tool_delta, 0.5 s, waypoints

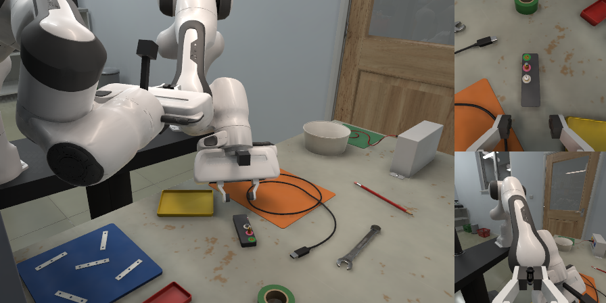R -105 192 675, 30 -9 95, 95 0 -30, 7. L 36 449 713, 11 77 -63, -99 0 -17, 46. Camera 499, 1 43 90, 100 -2 0

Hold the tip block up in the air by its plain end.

R500500500500500500494 L500500545501500499500
